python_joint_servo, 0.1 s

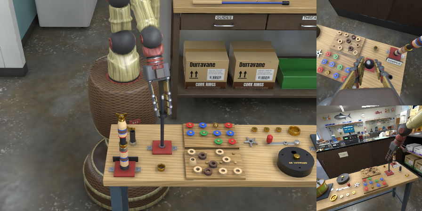R joints 1 -7 23 107 1 30 -1, 599 -4 197, 45 0 -89, 0 -100 0, 32. Torso joints 52. Base. Camera 1798 -462 1153, -76 28 -59, 34 94 0
arm.servo_j([0.012, -0.126, 0.408, 1.870, 0.013, 0.524, -0.021])
arm.gripper.move(0.032)
torso.move(0.052)
base.move(0.000, 0.000, 0.000)

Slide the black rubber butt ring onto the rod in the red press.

arm.servo_j([0.012, -0.107, 0.444, 1.887, 0.015, 0.449, -0.023])
arm.gripper.move(0.025)
